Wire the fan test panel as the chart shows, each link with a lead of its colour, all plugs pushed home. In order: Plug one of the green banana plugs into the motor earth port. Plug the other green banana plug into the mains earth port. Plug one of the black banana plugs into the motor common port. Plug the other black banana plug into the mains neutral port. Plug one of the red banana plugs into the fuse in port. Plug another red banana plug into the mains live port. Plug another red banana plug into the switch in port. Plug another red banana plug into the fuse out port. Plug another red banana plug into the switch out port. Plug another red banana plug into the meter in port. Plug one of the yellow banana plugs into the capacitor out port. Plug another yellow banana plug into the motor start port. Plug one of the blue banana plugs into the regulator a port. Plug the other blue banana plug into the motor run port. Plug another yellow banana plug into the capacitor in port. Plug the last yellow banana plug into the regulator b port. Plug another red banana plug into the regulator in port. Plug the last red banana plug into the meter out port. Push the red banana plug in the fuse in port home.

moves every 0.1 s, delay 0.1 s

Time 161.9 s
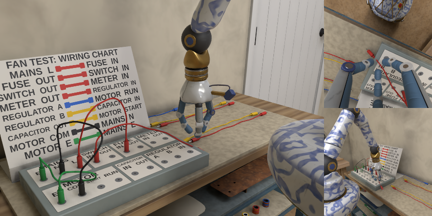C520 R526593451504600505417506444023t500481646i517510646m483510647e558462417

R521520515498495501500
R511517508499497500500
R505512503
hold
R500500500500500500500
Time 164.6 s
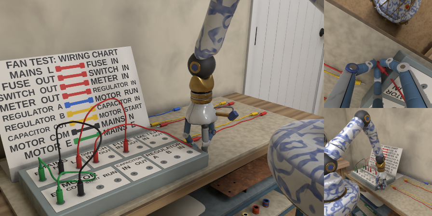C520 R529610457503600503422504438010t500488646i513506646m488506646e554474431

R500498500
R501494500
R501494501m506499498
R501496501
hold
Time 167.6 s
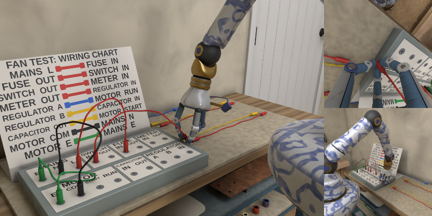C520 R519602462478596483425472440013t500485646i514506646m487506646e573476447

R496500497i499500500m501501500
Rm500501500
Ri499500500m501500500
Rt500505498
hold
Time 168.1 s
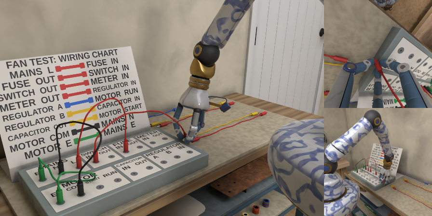C520 R518602461478596483425472440015t500481648i512507646m488507646e572476447

R499500498t500509497i494497497m506497497
R500499499
R503496502t500509496
R508492506t500510496i495497497m505497497
R509488507i493496496m507496496
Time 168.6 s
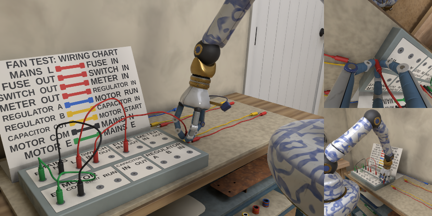C520 R520601462478596483425472440009t500486646i511507646m490506645e574475447

R507484505t500506497i492494495m508496495
R504487502t500506497i491493494m509495495
Rt500507497i490493494m510495495
Rt500509496i489493493m511495494
R500500501i488492493
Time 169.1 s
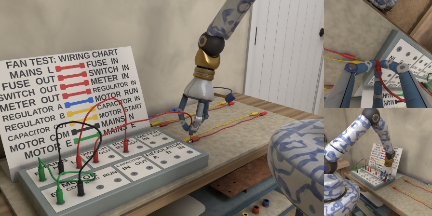C520 R522596464478596483425472440008t500486646i510507645m491505645e577472445

R500499500t500511495i487492492m511494493
Rt500511494i486491491m513494492
R499490499500499500500t500512494i485491490m514493491
R496478499501498500500i484490490m515493491
R480478494502495499500t500513493i483490489m516492490
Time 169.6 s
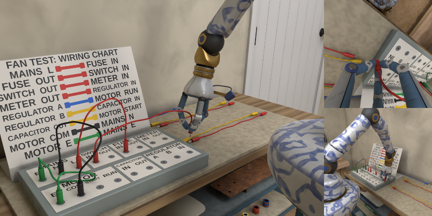C520 R521592464478596483426473439007t500487646i510507645m492505645e577469443

R461489487503492499500
R447497483504491499500
R443497482504491499500
R445495482504490499500
R447495483504491499500
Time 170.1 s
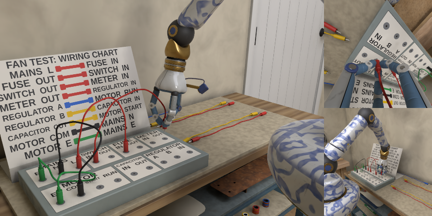C520 R496588456483598486436478426007t500487646i510507645m492505644e561473437

R460503487503493500500
R477514492502494500500i483489488m516493489
R491519497
R498517499
R500510499
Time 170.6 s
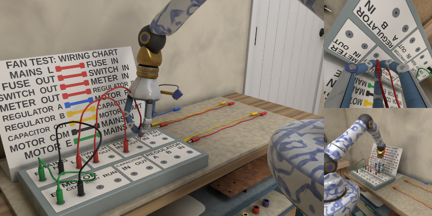C520 R485593452485598487442481420007t500487646i510507645m492505644e552479435

R501504500
hold
Ri482490488m516494490
hold
R499501500502500500500
R499503499503500499500
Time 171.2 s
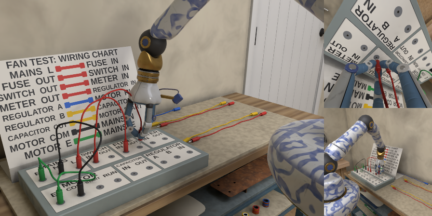C520 R485595452485598488442481420007t500487646i510507645m492505644e551480435

R499504499
R500504500
R500504501
R500505500
R500506500
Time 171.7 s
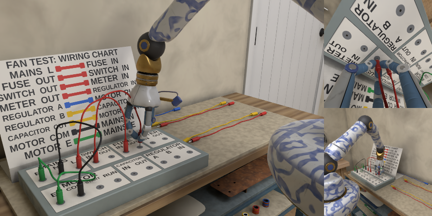C520 R485597452486598490442484420007t500487646i510507645m492505644e550482435

R500506500
R500504500
hold
hold
R501504500m516495491
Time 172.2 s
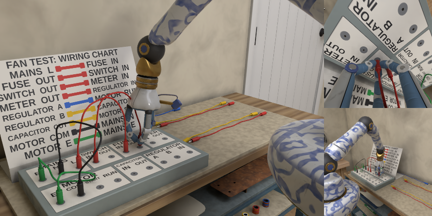C520 R484599452486598490442484420007t500487646i510507645m492505644e549483435

R501508500t501520488i474485480m524490483
R500510500t501522486i472483476m526488480
R500510500m527487480
R501511500t501521487i472482476
R501512500t501520488i473482477
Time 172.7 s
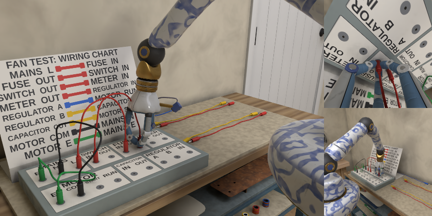C520 R484601452485598490442484420006t500489645i509508644m493506644e549484436

R501512500500500499500t500522486i475482479m525483479
R501511499
hold
hold
R501506499t500511494i487489491m514491491
R501502499t500499500i499500500m501500500
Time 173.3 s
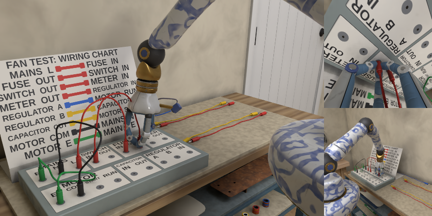C520 R484601452486599491442484420006t500490644i507510644m493507643e548484436

R501501498i501500500m499500500
R500502498t500499500i501500500m499500500
R499501497t500499500i502500500m499500500
Rt500498500i502501500m499501500
Rt500497500i503502500m498502500
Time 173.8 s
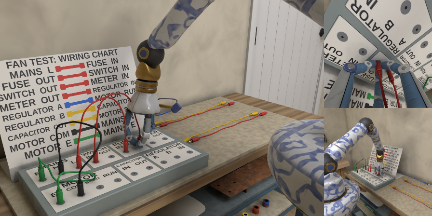C520 R484601451486599491442484420012t500486645i509511644m490508645e548484435

R500498499t500498499
R502487502i501501500
R505473507
R512461516i502499500m498501500
R518456524t500498502i504499501m496501501e523476499
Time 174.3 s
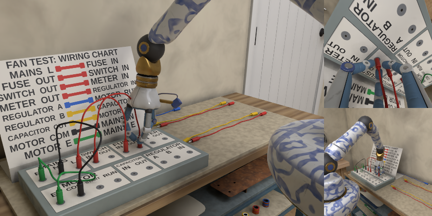C520 R485594453486599491442484420017t500483644i512513644m488509645e553478435

R523457530t500497503i505499502m495501502
R528462532t500497502i505499502m495501502
R535472535t500498501
R540482536t500498500
R541492532
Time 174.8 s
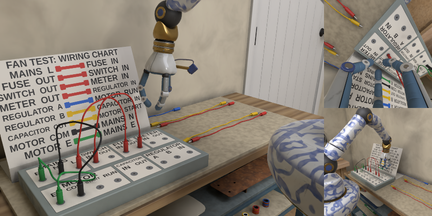C520 R498576467486599491442484420025t500480646i517511646m483511646e564470436

R536497527m499500500
R523499516
hold
hold
R499500500500500500500
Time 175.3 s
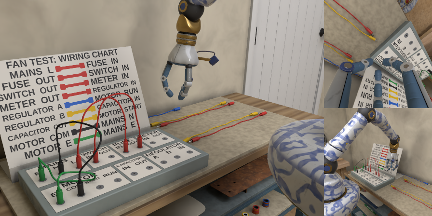C520 R512574478486599490442484420026t500479646i518511646m482511647e573468440

hold
R501499501
R505493502498505501500
R511487505495510503500
R520490510491517505500
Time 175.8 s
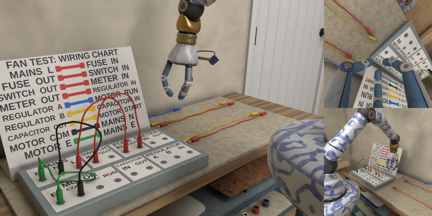C520 R514572479485598489439482423026t500479646i518511646m482511647e575467440

R527498513487523506500t500502500i498498500m502498500
R528510513485525505500t500501500i498498499m502498499
R524519511484525505500t500505498i494496497m507496497
R519527509483525504500t500500501i500500501m500501500
R517530508482525504500t500502499i497499499m503499499
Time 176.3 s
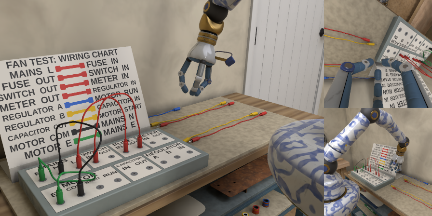C520 R525574484470593477419463455021t500481646i515509645m484509646e585470446

R515531507481524503500t500499501i501501501m499501501
R514531506480523502500t500501499i498499499m501499500
R513532506479522501500t500504499i495497498m504497498
R512532506479521500500t500500501i501500500m499500500
R512532505479520500500t500502499i497498499m503498499
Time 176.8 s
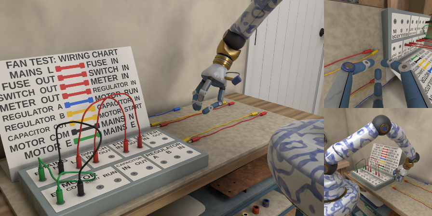C520 R533592488452579461413453513014t500484645i512507645m487507645e594489461

R510531504480519500500t500498501i504502502m497502502
R508526503484514499500t500499501
R504519502489509499500
R501510500
R500504500
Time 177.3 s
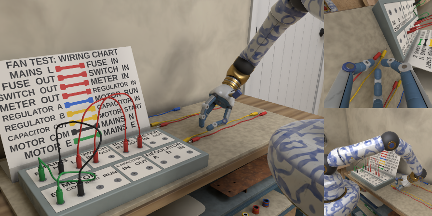C520 R536604489443568454419463546019t500482647i515509646m485509646e597503467

R500500500
R500500500500500500500
R499500499
R493503494500499501500
R486506488
R484511487499498501500
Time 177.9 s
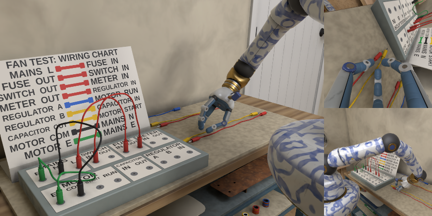C520 R534606488442567453420462546020t500482647i516509646m484509646e596505467

R487514489
R491514492e490510502
R495512495t500503500i498499500m502499500
R497508498t500502499i498499499m502499499
R498506499t500503499i494497498m505496498
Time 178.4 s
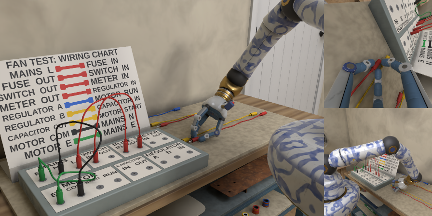C520 R529611483442566452419462546017t500485646i515509647m486510646e592509468

Rt500502499
Ri496498498
hold
hold
R499492497500500501500
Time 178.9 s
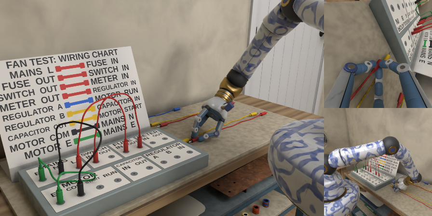C520 R529612483442566452419462546010t500487644i510506644m489510645e592509468

R499480492499500501500
R502473479498500502500t500501500i501500501
R506475467497501503500t500501500m501498499
R508480459497501504500
R506484456497501504500
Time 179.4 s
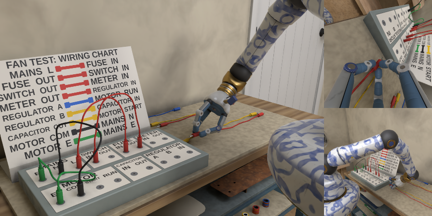C520 R530603475440563451421461547011t500486646i510506645m488508645e596499466

R501489460497500504500t500502499i499500500m502497499
R496495467497500503500t500503499i498499499m503497499
R492502478t500502499i499500499m502497499
R491505487
R493504494i501500501
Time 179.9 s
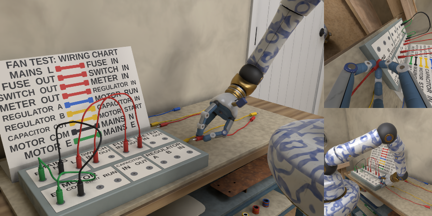C520 R529599456436558449424459550010t500486646i509505644m488508646e601493464

hold
hold
hold
R498505498
R495509496t500502500m501498499
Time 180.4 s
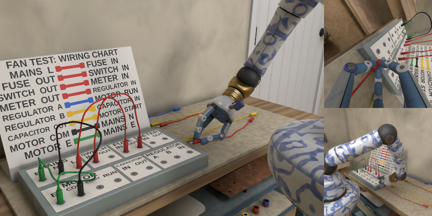C520 R528600455436558449423459550011t500486646i510506645m488508646e601494464

R495509496t500501500i500501500
R498507498i501501500
R499506499m499498500
R499506500
R499506500500501500500t500499501m498498501
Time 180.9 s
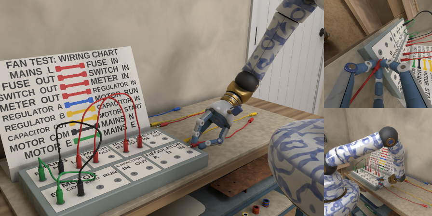C520 R526603454436557449424459550012t500487645i513507646m490510645e600496465

R499506500i499500500
R499507500m497497501
R499507500
hold
hold
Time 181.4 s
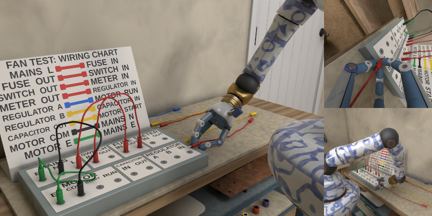C520 R527604455435557449424459551015t500486646i518509647m492510644e601498466

R498504499
hold
Rt500502499i492497498m497497501
R499503499t500504498i489495496m501495499
R499500499t500504498
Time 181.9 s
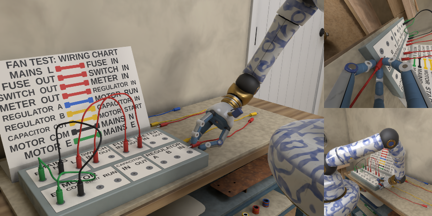C520 R527604455435557449424459551014t500487646i518509648m492509644e601498466

R500493499
R501485500m502496499
R501480501t500505498i492495496m505497498
R501480501t500506497i494495497m507497496
R500487501t500507497m508496496
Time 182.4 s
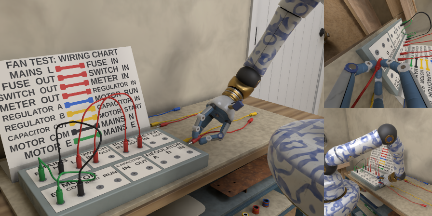C520 R527597455436558450424459550010t500487646i513507646m491507644e601491463

Rt500507496i492494495m509495495
Rt500508496i491493495
Rt500509496i489493494m509494494
R500498499
R499486499504499498500
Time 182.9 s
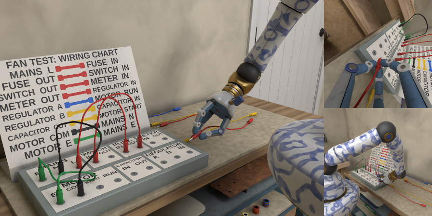C520 R527596455436557449424459550009t500488645i513507646m493507644e601490462

R495474498509498495500
R482471490517496490500
R467476482522495486500t499510495i488492493m510492494
R458483475524494484500t499511494i486491492m512491492
R455490472525494483500t499510495i488492494m510492494
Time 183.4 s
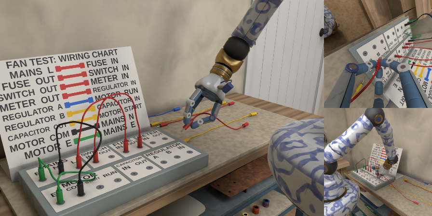C520 R518585450449578463415461535008t500488645i513506646m493507644e592472450

R456494470524493483500t499511494i486492492m511491492
R456495469523493483500t499514493i483490490m514490490
R457496468523493482500t499514493e439493428
R456497467523492481500t499513493e443504428
R454498471523492480500t499513493e444517430
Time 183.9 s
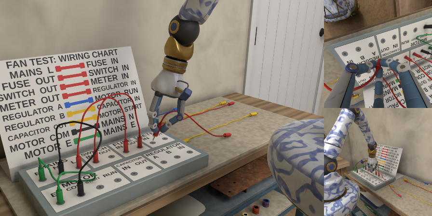C520 R494583433482598499402482508008t500489645i513506646m494507643e555461411

R452499476523492479500t499513492e446530436
R452498490523493479500
R454499506520493480500t499513493m513489490
R460504523514496486500t499513493
R468512532507498493500t499513493
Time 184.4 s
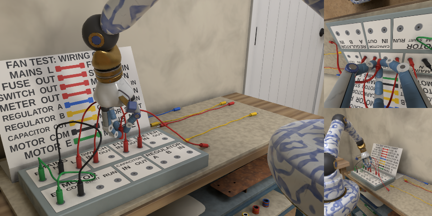C520 R471582431512594531401514495008t500489645i513506646m494507643e530482391

R483520526i479490487m513489491
R495526512
R502525502t500511494i482491489m511491493
R503519500t500509496i486493492m508493495
R503510500
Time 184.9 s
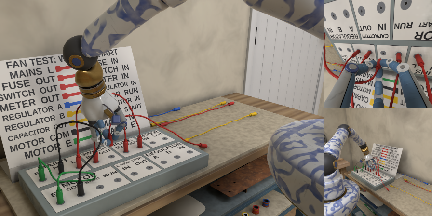C520 R466593437513593533401516495008t500488645i513506646m493507644e525493395

hold
hold
R500500501
hold
R500501500496500501500
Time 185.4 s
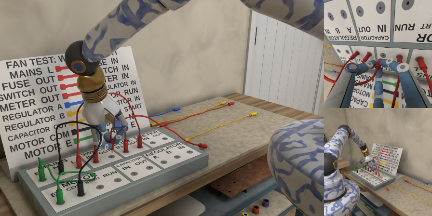C520 R467594437513593534401516495008t500488646i513506646m493507644e525493395

R500502499492500502500
R501503500492500501500
R501503500
R500504499
R500505500
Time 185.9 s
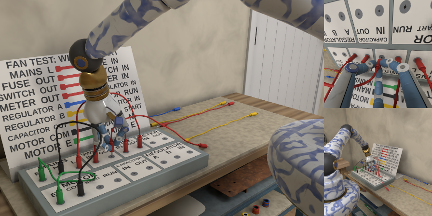C520 R467595436512596525401514493008t500488646i513506646m493507644e525493399

R500506500
R500506500
R501505500t500511495i484492491m510492494
Rt500512494i483491490m512491493
Rt500514493i481490488m514490491
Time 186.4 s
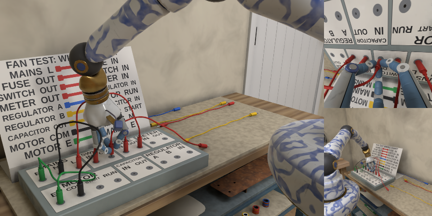C520 R466597436512596525401514493008t500488646i512506646m492506644e525495399

Rt500514492i480489487m515490490
R501502500t500517491i478488485m517488488
R501504500t500523486i470484477m524484480
R501507500t500523485i470483476m525484479
R501509500t500523485
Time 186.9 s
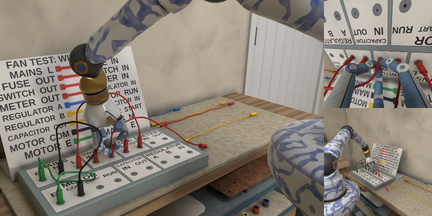C520 R466598436512596525401514493007t500489646i512506646m493506644e525495399

R501511501i470483476
R501513501m524484480
R501515501
R502514500
hold
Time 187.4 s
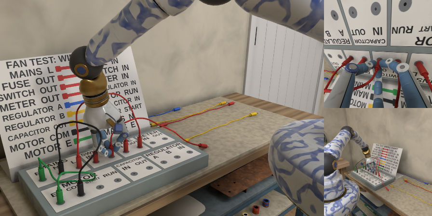C520 R466599436511596526401513493006t500488645i511505644m493505643e524496399

hold
R502513500
R502514501
R502515501
hold
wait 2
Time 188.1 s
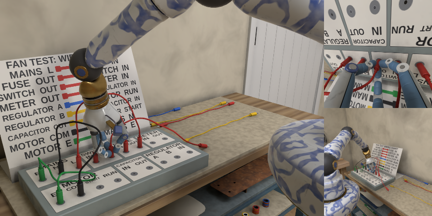C520 R466600437511596525401513493006t500488646i511505644m492505643e524497399

R503507500t500513494i484492491m514492492
R503502499t500499500i499500500m501500500
R503502499i501500500m499500500
R503502499t500498500i501500500
R502500499t500498500i502500500m500500499
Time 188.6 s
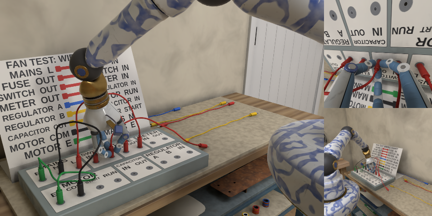C520 R466600436512596525401514493011t500486646i512507645m489507644e524496399

R502498499t500497500i502500500m500500499
R501497500500496499500t500495500i505503500m496502500
R500496499499493498500t500495500i505503501m494503501
R498497495i504503502m493503502
R497499490500498499500m496502502
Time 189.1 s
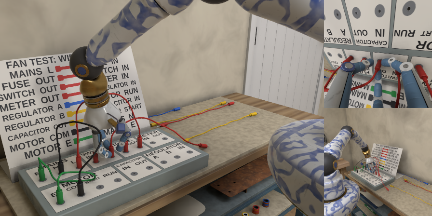C520 R467599436512596525402516487022t500480646i517509645m484509645e525495399

R497501482
R498500475i501501500
R506499470t500499501
R515498467
R516493466
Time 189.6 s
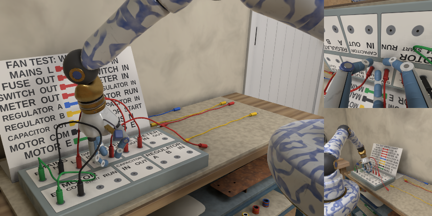C520 R468599422512596526402516487027t500478647i519510646m481511647e525491392

R511486467
R505476474
R501468481
R498464488
R497466491
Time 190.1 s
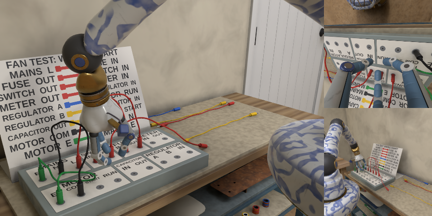C520 R471586410512596526402516487027t500478647i519511646m481511647e531481385

R498478495
hold
hold
hold
hold
R507493506500499499500
